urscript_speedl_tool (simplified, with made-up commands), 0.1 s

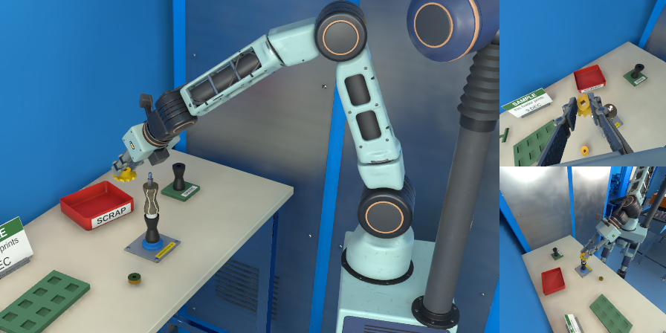R -249 771 1357, -46 73 51, 74 0 67, 26. Base. Camera 1865, 2 49 87, 100 -4 0

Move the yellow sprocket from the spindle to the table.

speedl(in_tool([-0.114, -0.122, 0.165, 0.08, 0.01, -0.10]), a=5)
rq_move(217)
set_base([0.000, 0.000, 0.00])
